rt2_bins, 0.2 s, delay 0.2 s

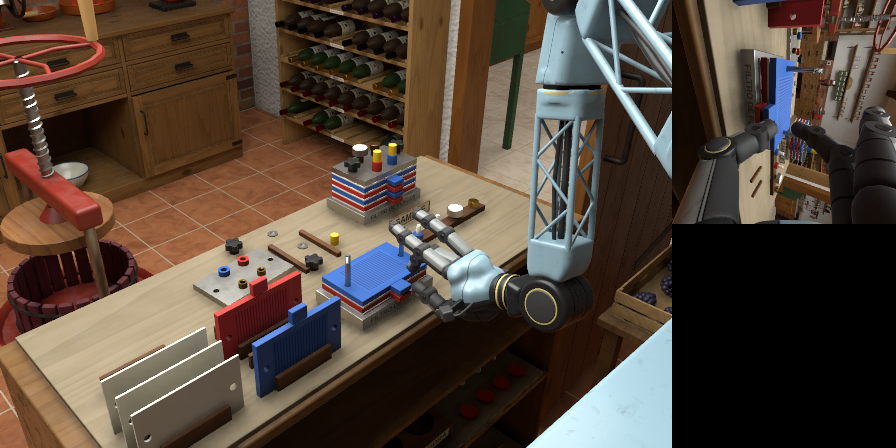R 642 -194 110, 94 3 -33, 33 1 94, 17, tips 0 -21 175, 30 109 170, 0 20 178, -30 111 167. Base. Camera -8 564 810, 65 -56 -51, -66 -75 -1

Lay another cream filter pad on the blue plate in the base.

0 128 128 128 128 128 128 225 128 128 128 128 130 126 128 128 128 128 129 127 128 128 128
